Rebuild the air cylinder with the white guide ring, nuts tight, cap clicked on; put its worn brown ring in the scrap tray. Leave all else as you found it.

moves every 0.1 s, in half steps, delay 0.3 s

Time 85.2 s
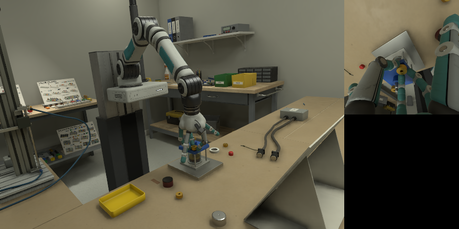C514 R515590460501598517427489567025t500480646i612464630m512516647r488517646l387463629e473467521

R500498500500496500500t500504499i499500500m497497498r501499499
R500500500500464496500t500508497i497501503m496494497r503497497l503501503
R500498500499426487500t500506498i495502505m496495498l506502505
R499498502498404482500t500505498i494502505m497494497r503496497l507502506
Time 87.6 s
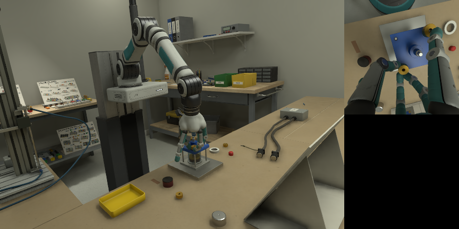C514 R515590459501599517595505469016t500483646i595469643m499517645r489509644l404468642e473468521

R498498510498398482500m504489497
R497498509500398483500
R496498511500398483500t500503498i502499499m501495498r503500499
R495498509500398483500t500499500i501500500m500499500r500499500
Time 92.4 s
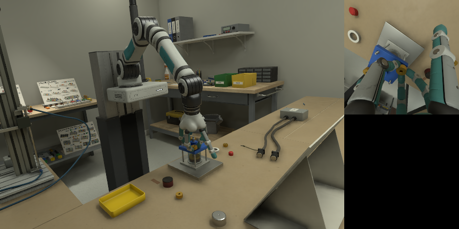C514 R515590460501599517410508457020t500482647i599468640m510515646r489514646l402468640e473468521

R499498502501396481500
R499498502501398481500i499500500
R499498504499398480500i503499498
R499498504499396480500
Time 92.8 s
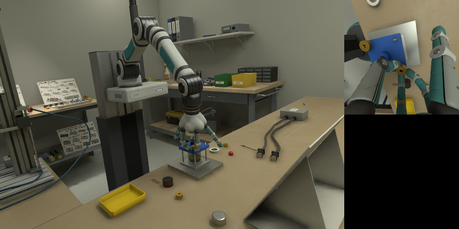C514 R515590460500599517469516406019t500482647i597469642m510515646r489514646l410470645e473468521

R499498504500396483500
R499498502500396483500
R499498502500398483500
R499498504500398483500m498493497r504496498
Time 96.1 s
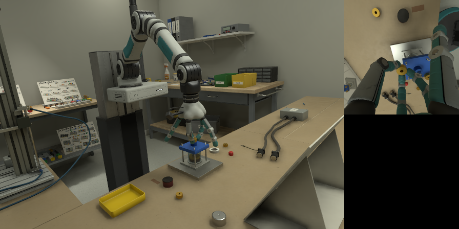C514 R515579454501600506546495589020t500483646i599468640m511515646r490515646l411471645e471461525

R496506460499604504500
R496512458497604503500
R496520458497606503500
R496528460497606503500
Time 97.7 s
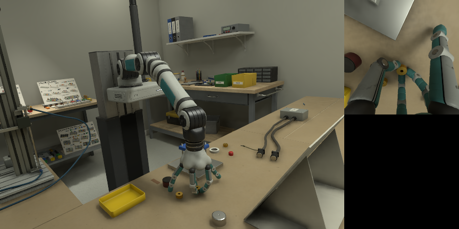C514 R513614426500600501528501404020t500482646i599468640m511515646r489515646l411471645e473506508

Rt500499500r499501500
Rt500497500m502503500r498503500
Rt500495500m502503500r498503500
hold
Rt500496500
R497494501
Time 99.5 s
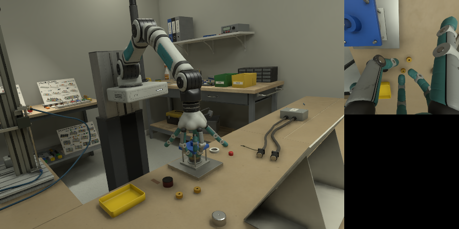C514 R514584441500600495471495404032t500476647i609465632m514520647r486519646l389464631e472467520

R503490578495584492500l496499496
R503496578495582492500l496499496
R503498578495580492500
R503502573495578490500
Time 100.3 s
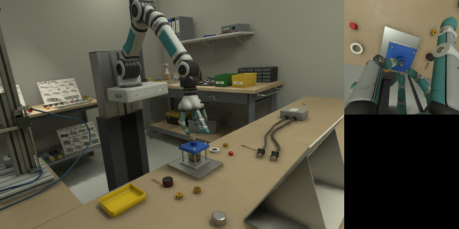C514 R516578476499599485400499498032t500476647i610465632m514520647r486519646l390464632e471445542

R499504508
R497500501500502500500
hold
R497498501
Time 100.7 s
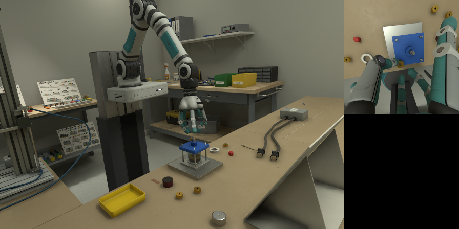C514 R516581485499598483406505532032t500476647i610465632m514520647r486519646l390464632e472442546

hold
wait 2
R497518501
R497538501501502498500
R497544501
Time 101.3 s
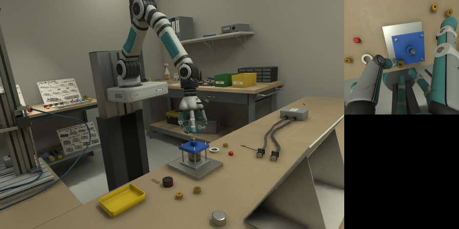C514 R516581485499598483406505533032t500476647i610465632m514520647r486519646l390464632e472442546

R498534499t500502500i503499497m499499500r501499500l497499497
R497518501t500505500m497496500r503496500
Rt500505500
Rt500505500m497496500r503496500
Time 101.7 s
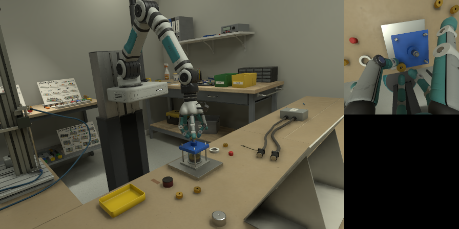C514 R516588485499599483406505534032t500476647i610465632m514520647r486519646l390464632e474446543

Rt500505500m497496500r503496500
Rt500500499m500499500r503496500
Rt500503498m499498498r501499499
Rt500507496i501499499m496495496r503496497l499500499
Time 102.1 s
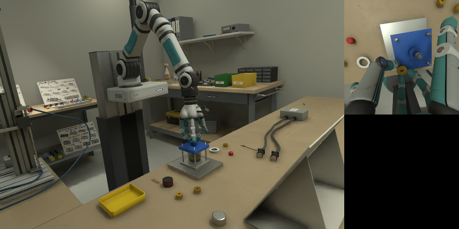C514 R516590486499599483406505534023t500480647i610465632m512516647r489516647l390464631e475447542

Rt500511495i498500502m494492495r504494495l503501502
Rt500509496i495502504m495494497r504495497l506502505
R498498499499492502500i493503506l506502505
R498498499499458508500i494502505l504501503
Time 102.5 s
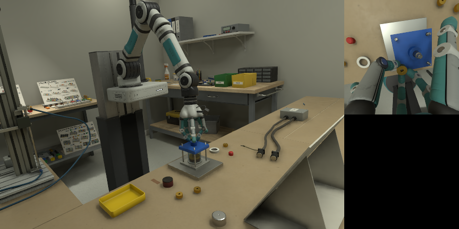C514 R516590486499599483406505534021t500481647i610464632m511515647r489515647l390464632e475447542

R497498501500420513500i494502505m496493496
R497498501501402515500t500508496i496501503m496492496r506494496l502500501
R498498499502398518500t500509495m496490495r507493495
R498498499501398520500t500510495m495490495
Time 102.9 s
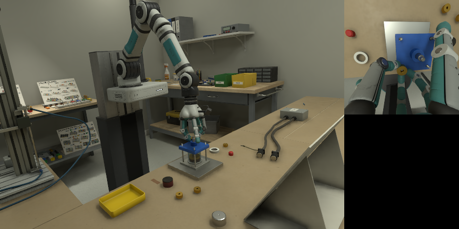C514 R516590486499598483401501513020t500482646i603467638m510516647r489514647l399467639e476447542

R498498499500398517500
R498498499500398517500m495489494r508493494
R498498499500398517500l497499498
R498498499499398519500
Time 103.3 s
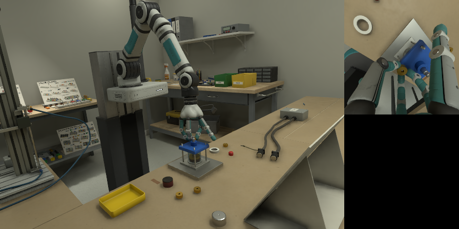C514 R516590486499599483415490449020t500483646i600467640m510516647r489514647l404468642e475447542

R498498499499398519500
R498498499500398517500
R498498499500398517500
R500498500499398519500t500508496r510493494
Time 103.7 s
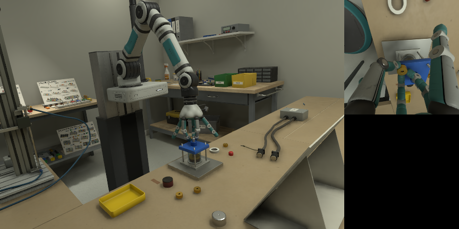C514 R516590486499598483486483403020t500483646i600467640m510516647r488514647l403468642e475447542

R500498500499398519500
R500498500500398517500
R500498500500400517500
R499498502500400517500
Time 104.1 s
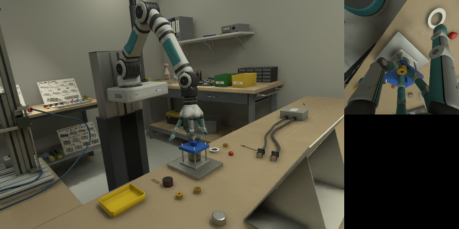C514 R516590485499599483551486415020t500483646i600467640m510516647r488515647l403468642e475447542

R499498502500398517500
R499498502499398519500
R497498501499398519500m496491496
R497498501500398517500t500506497m498495498r505496497
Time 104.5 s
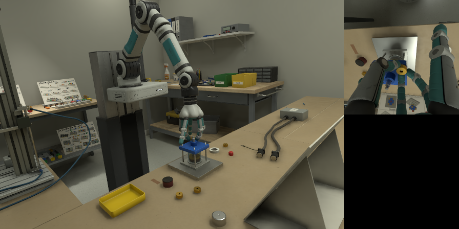C514 R516590485500599483599498484020t500482646i600467640m510515646r489514646l403468642e475447542

R497498501500398517500t500502499m499499500r501500500l499500500
R497500501501412515500t500500499m500501500r499501500
R497500501499484504500t500500499
R497498501500560489500t500500499m501501500r500501500
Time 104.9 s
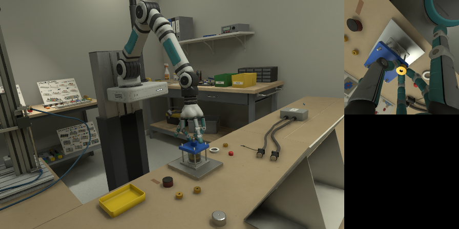C514 R517590485500599483587509549020t500481647i600467640m510514646r489514646l403468642e475447542

R497498501500596483500t500499500m501501500r499501500l501500501
R496498499498602482500t500497500i501500499m502503500r498503500l500500501
R498498499498602482500t500497500m502502500r498503500
R497498501501602481500i502499499l498499499
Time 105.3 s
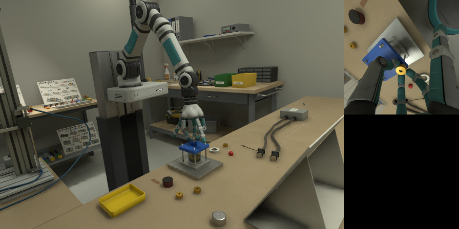C514 R516590486500599483584509554023t500479647i600467640m511516646r488515646l402468641e475447542

R497498501501602481500i505498497m501501500l494498495
R498498499500602483500i510497492m501501500r500501500l489497491
R499498502500600483500i507498494l491498494
R497500501498600482500l490497492
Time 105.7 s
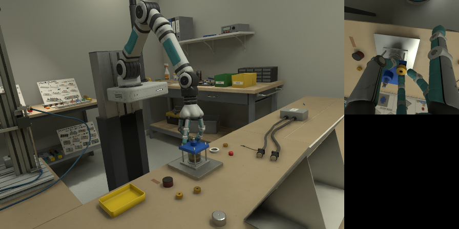C514 R516590485500598483599499489029t500477647i598468641m512518646r486518646l403468642e475447542

R498498499498602482500l493498494
R498498499499602480500i505498496
R498498499499602480500
R497498501501602481500i510497491
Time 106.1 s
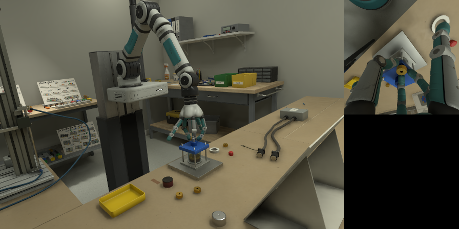C514 R516590486499598482555486418030t500476647i603467637m513519646r487519646l391465632e475447542

R497498501501600481500i507498494
R497500501500600483500i504499496
R497500501500602483500i503499497
R498498499498602482500
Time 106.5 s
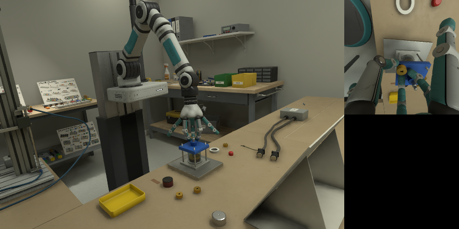C514 R516590486499599483481483403030t500476647i609465632m513519646r487519646l388464630e475447542

R498498499498602482500
R497498501499602480500
R497498501499600480500t500503500m499499500r501498500
R497498501500600483500t500505500m498497500r502496500
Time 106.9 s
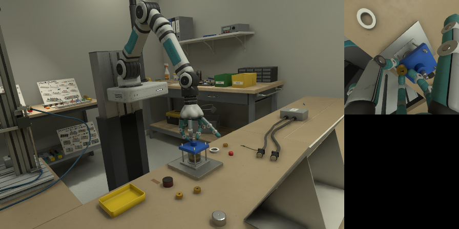C514 R516590485499598483417489445030t500476647i613464629m513519646r487519646l388464629e475447542

R497498501500594483500t500505500
R498498499500560489500t500505500m498497500r503496500
Rt500501500m498497500r503496500
Rt500501499m499500500r501500500
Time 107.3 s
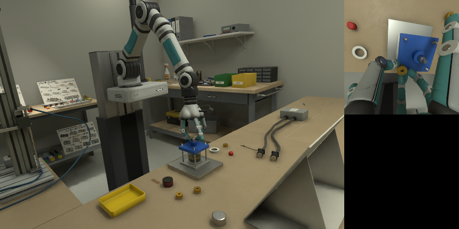C514 R516590486499599483401502517025t500480647i613463629m512517646r488516646l388464629e475447542

Rt500506497i498500502m498497498r502497498l501500501
R498500499499492502500t500510495i494502505m496495496r504494496l505501504
R498500499500458506500t500511494m495493496r505493495l506502505
R497498501500420513500t500510495i494502505m496494497l506502505
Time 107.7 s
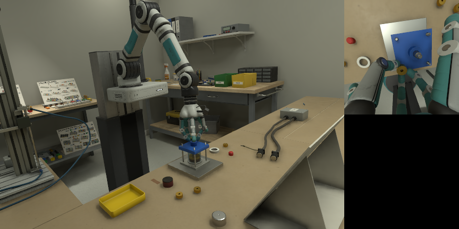C514 R516590486499599483406505534023t500481647i613463629m512516647r489515647l388464629e475447542

R498498499500402517500t500509496i494502505l506502505
R498498499502398518500t500508496i494502505r506495496l506502505
R496498499502398518500i494502504l506502504
R496498499500398517500i494502504m497493496l506502504
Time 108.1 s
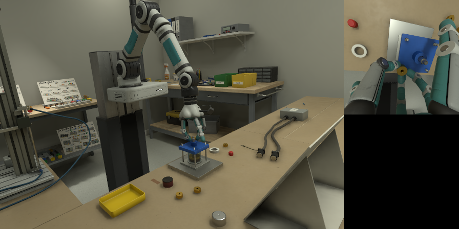C514 R516590485500598482400499494020t500483646i607465635m511516646r488514646l394466635e475447542

R498498499500398517500i493502504l507502504
R498498499499398519500t500507497i493502504r507495496l507502504
R496498499499398519500t500506497i494502503l507502504
R496498499500398517500i495502503l506502503
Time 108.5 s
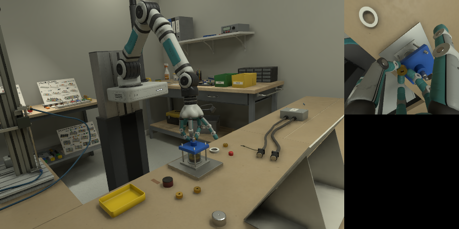C514 R516590486500599483433487426021t500483646i599468640m510516646r488514646l401468640e475447542

R499498497500398517500i496501502l505502502
R499498497499398519500
R498498499499398519500
R500498500500398517500
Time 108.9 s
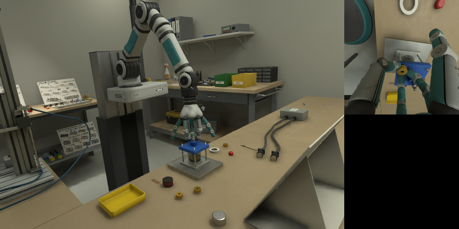C514 R516590486500599483505483402021t500483646i592470644m511516646r488515646l409470644e475447542

R500498500500398517500
R500498500500398517500
R500498500500398517500
R498498499500398517500
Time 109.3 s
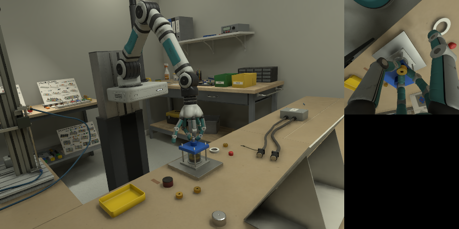C514 R516590485499599483567488427021t500483646i590470645m511516646r488515646l411471645e475447542

R497498501500398517500
R497498501499400519500
R497498501499400519500
R497498501500398517500
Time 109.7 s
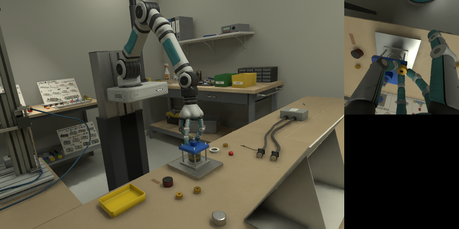C514 R516590485500599483600499495020t500482646i590470645m510515645r489514646l411471645e475447542

R497498501500398517500i499501500m498495498r507496496
R497498501499398519500
R497498501499398519500r506497497
R497498501500398517500t500504498m499498499r503499499
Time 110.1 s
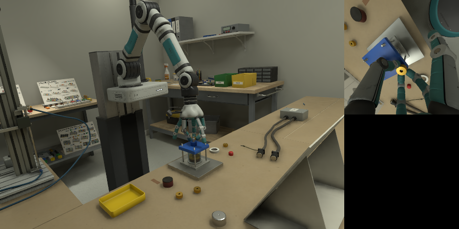C514 R516590485500599483568513572020t500482647i590470645m510515645r489514646l411471645e475447542

R496498499500398517500t500501500i501499500m500501500r500500501
R496498499500438511500t500500499r499501501
R498500499499518497500t500499500
R498500499499578487500m501500500r500502500
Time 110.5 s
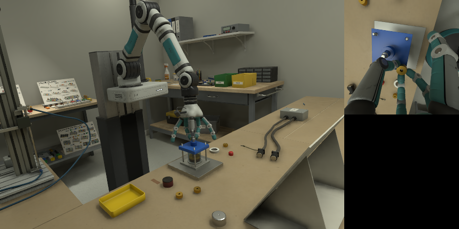C514 R517590485500599483497517598021t500481647i589471645m511515645r489513645l411471645e475447542

R497500501500598483500t500497500i502499499m502502500r499502499l497499499
R497498501500602483500t500497500m502503500r498503499
R498498499498602482500m501502500
R498498499499602480500i507498496l493498496
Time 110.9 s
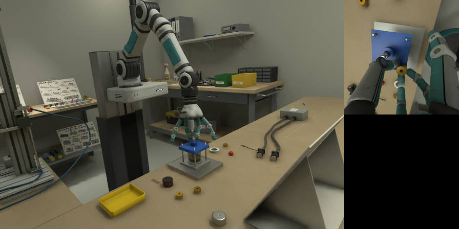C514 R516590485499598483517517597024t500480647i590470645m512516645r488515646l411471645e475447542

R497498501499602480500i513496492m500500501r500501501l487496492
R497498501500602483500i513496492r500501501l487496492
R499498502500602483500i513496491m501500501l489496492
R498498499501602481500i509497492l491497493
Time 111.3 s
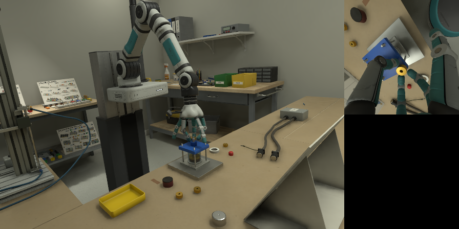C514 R516590485500598483582510557029t500477647i595469642m513518645r486518646l405470642e475447542

R498498499499602480500l493497494
R498498499498602482500i504499496m500501500l495498496
R497500501500600483500i502500498
R497500501501600481500i505499496l499500499
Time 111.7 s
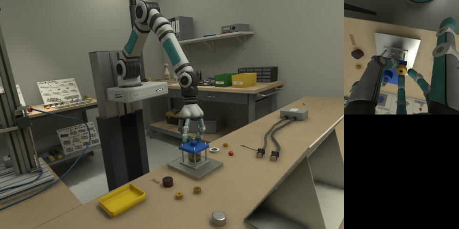C514 R516590485500599483599498483030t500477647i609464633m514518646r486519646l391465633e475447542

R497498501499602480500
R497498501498602482500
R498498499500602483500l497499497
R498498499501602481500
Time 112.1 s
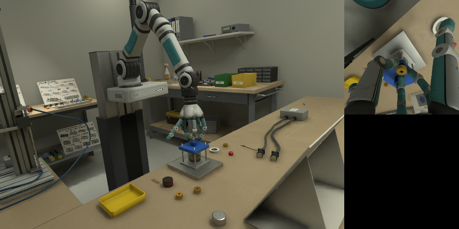C514 R516590485500598483559486420030t500477647i609465633m514519646r487518646l388464630e475447542

R498498499499600480500i502499498
R497498501499600480500
R497498501500602483500
R497498501500602483500
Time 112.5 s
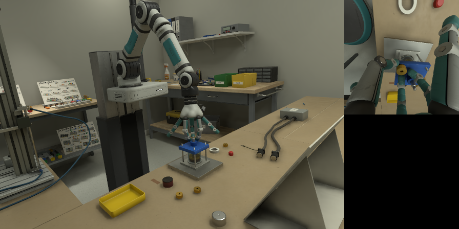C514 R516590485499598483484483403030t500477647i612464631m514519646r486518646l389464631e475447542

R498500499499602480500
R498500499499602480500
R497498501500602483500t500503499m499499500r501499500l499500499
R497498501500600483500t500506499m498496500r503497500
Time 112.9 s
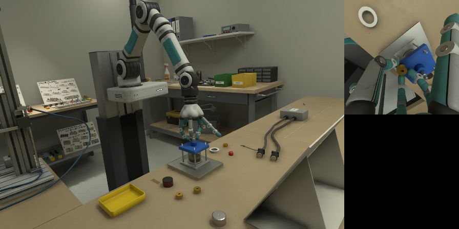C514 R516590485499598483420489441030t500477647i613463629m513519646r486518646l388464630e475447542

R497498501498598482500r503496500
R497498501499568487500t500505500m498496500r503496500l498499498
Rt500499500m497496500r503496500
R498498499500504500500t500501499m499500499r501499499
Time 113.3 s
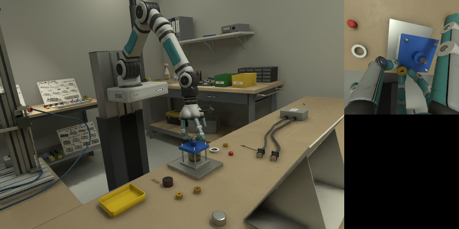C514 R516590485499599483401502514025t500481646i613463629m512517646r488517647l389464631e475447542

Rt500505497i499501501m498498498r502496497l500500499
Rt500509496i496502504m496496497r503494496l503501503
R498498499500496500500t500510496i493502506m495494497r504493496l506502505
R497498501500466504500t500508496l507502505
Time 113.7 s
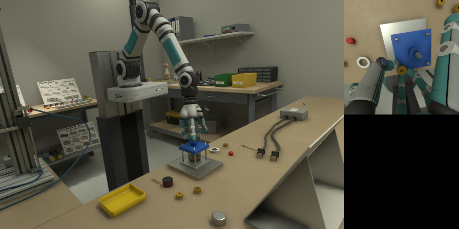C514 R516590485499598483406505534022t500481647i613463629m512515647r489516647l388464630e475447542

R497498501500426513500i494502505l506502505
R497498501500404517500i494502505m497494496l506502504
R497498501502398518500i494502505r506494496l506502504
R496498500502398518500
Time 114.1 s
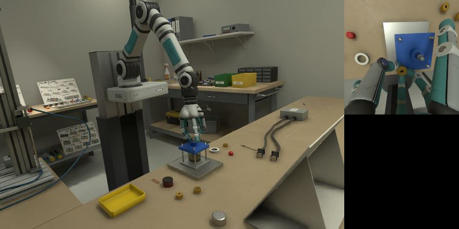C514 R516590485500598483401502516020t500483646i607465635m510515646r489515646l396466636e475447542

R496498500500398517500l506502503
R497496501500398517500m498493497l506502503
R498496499499398519500l506502503
R498498499499398519500m497492496r505493496l506502503
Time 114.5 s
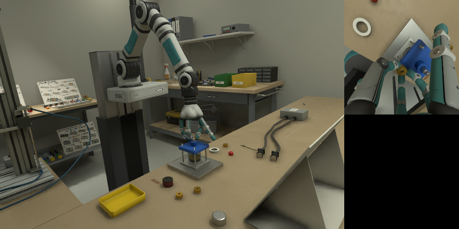C514 R516590485500599483418490444020t500483646i601467639m510516646r489515646l402468641e475447542

R498498499499398519500
R496498499499400519500
R498498499502398518500
R498498499502398518500
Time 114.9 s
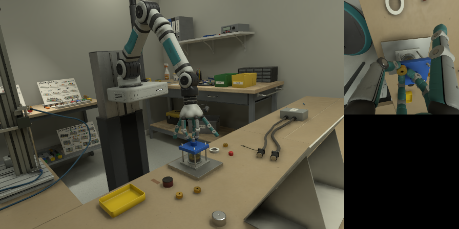C514 R516590486500598483482483403020t500483646i600468640m511516646r489516647l409471644e475447542

R498498499500398517500
R498498499498398516500
R498498499499398519500
R498498499499398519500
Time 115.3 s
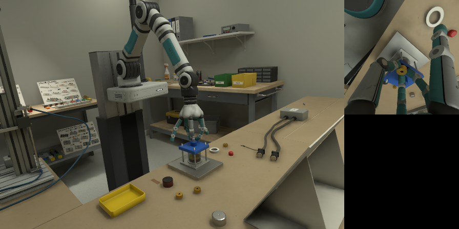C514 R516590485499599483548486413020t500483646i600468640m511515646r489516647l411471645e475447542

R498498499500398517500
R498498499500400517500m499494498
R497498501500398517500
R497498501499398519500
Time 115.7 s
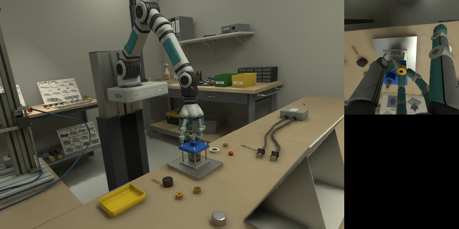C514 R516590485499599483596496472020t500483646i600468640m510515645r489515647l411471645e475447542

R498498499499398519500
R498498499500398517500
R496498499500398517500
R496498499499398519500
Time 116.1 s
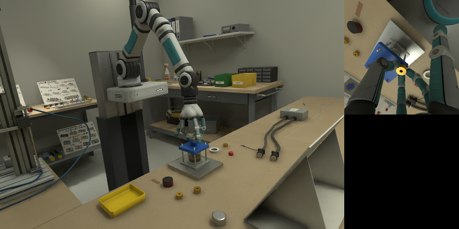C514 R516590485499598483583510554020t500482647i600468640m510514645r489514646l411471645e475447543

R498500499499398519500t500505498m499497499r502497498
R498500499500400517500t500499500m500499500r500499500
R498498499500424513500m500501500r500501500
R498500499500500500500m501501500r499501501
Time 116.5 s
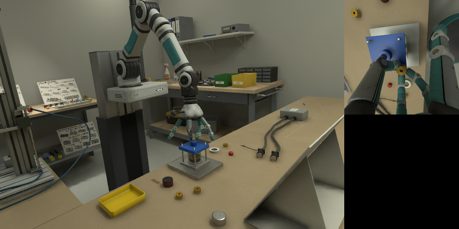C514 R516590485499599483520517596020t500481647i600468640m511514645r490514646l411471645e475447542

R498500499500570489500t500499500r500502500
R496498499498598482500m501501500r499501500
R498498499498602482500t500497500m502502500r498502500
R497498501498602482500m501502499
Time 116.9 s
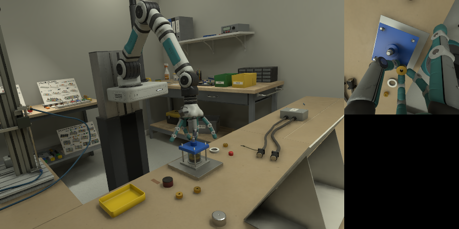C514 R516590485500599483486517598023t500480647i600468640m511516646r489515646l411471645e475447542

R497500501500602483500
R497498501501602481500i506498496m500501501r499501500l489497494
R498498499499602480500i509497493m500501501l484495491
R498498499498602482500m500501501r500501500l484495490
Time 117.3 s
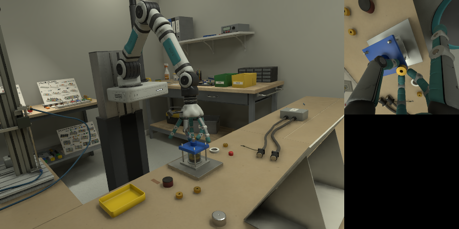C514 R516590485499598482566514574028t500477647i600468640m513517645r487517646l411471645e475447542

R497498501500600483500i507498494r500501500l488496491
R497498501501600481500l491497493
R497498501499602480500i504499496
R497498501498602482500l497499497
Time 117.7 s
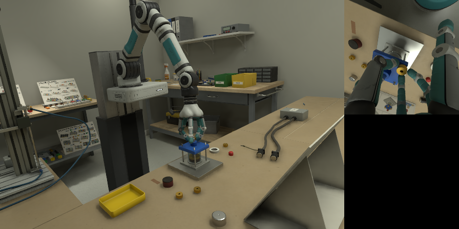C514 R516590485499598483600502507030t500477647i608465634m513518646r486518647l395466636e475447542

R499498502500602483500l499499498
R498500499501602481500l497499497
R498500499499602480500
R498498499498602482500
